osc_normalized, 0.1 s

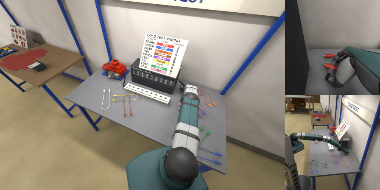R 722 -465 4, 48 17 -86, 31 -95 -2, 2, tips 19 33 107, 20 56 108, 6 44 63. Base. Head -15 49. Camera 16 153 856, 64 -17 -75, -26 -97 0

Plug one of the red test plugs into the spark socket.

[-0.002, 0.001, 0.036, 0.000, 0.000, 0.000, 1.00, 0.000, 0.000, 0.000, 0.000, 0.000, 0.000, 0.000, 0.000, 0.000, 0.000, 0.000, 0.000, 0.000, 0.000]
